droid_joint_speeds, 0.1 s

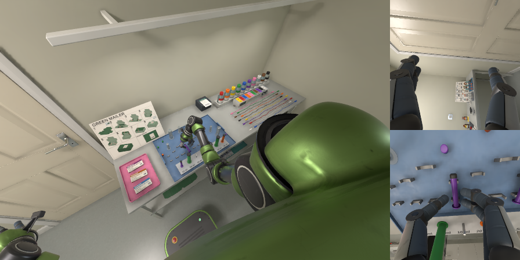R joints 15 18 76 40 -103 81, 558 -274 55, 0 0 -100, 1 -100 0, 22, tips 0 -20 146, 12 19 147, -12 19 147. L joints 34 -12 143 0 -80 0, 467 483 388, 83 56 0, 0 0 -100, 126, tips 0 75 145, 12 -74 147, -12 -74 147. Torso joints 750. Base. Head -33 52. Camera 96 -41 899, 52 -34 -78, -55 -84 0

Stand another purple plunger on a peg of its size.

[-0.01, 0.01, -0.17, -0.02, 0.13, -0.10, 0.87, 0.000, -0.068, 0.032, 0.000, 0.058, 0.020, 0.000, 0.046, 0.020, 0.00, 0.00, 0.00, 0.00, 0.00, 0.00, 0.00, 0.000, 0.000, 0.000, 0.000, 0.000, 0.000, 0.000, 0.000, 0.000, 0.000, 0.000, 0.000, 0.00, 0.00, 0.00]
